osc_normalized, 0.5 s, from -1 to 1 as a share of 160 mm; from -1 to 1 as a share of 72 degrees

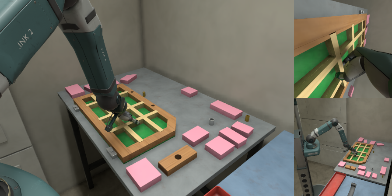R 642 8 30, 43 -53 -73, 60 77 -21, 15, tips 15 26 125, 15 68 125, 6 44 74. Base. Camera -5 -288 524, 83 30 -48, 31 -95 -5

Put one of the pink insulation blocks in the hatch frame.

[0.003, -0.030, 0.132, 0.004, 0.000, -0.011, 0.18, -0.001, -0.105, 0.000, 0.001, 0.103, 0.000, 0.000, 0.000, 0.000, 0.000, 0.000, 0.000]
